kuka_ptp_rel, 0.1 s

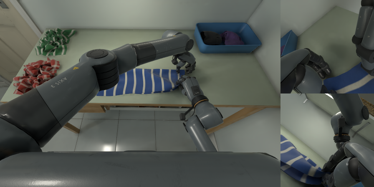R joints -31 21 -19 124 -19 -11 30, 473 -195 842, 64 15 -75, 73 16 66, 0, tips 14 42 122, 24 53 125, 6 56 126, -13 48 121. L joints 77 -4 -73 41 95 -48 -35, 577 -239 819, 0 0 -100, -8 100 0, 37, tips 17 -20 124, 26 -74 125, 6 -74 125, -15 -74 121. Torso joints 633. Base. Head 0 60. Camera 117 0 1371, 50 0 -87, 0 -100 0

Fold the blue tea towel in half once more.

R: PTP_REL {A1 0.07, A2 0.06, A3 0.02, A4 -0.03, A5 0.06, A6 -0.04, A7 0.04}
R: GRIP(0.5)
L: PTP_REL {A1 0.19, A2 -0.71, A3 0.23, A4 -1.34, A5 0.42, A6 -0.18, A7 -0.80}
L: GRIP(37.1)
